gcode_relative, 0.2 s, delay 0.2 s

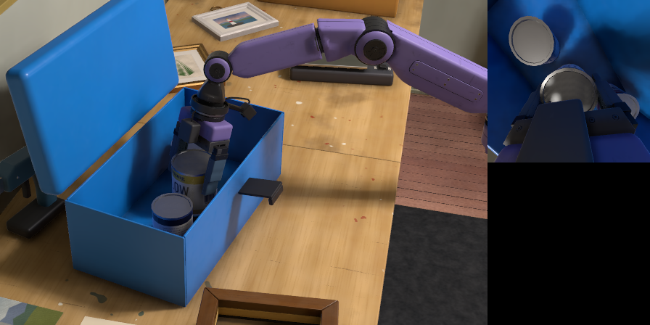R 675 118 979, 16 24 -96, 83 -56 0, 87. Camera 318 1290 1864, 18 -80 -57, -97 -23 2

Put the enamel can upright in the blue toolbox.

G91 G1 X-0.7 Y-0.2 Z-0.4 A0.0 B0.0 C0.0 S77.3
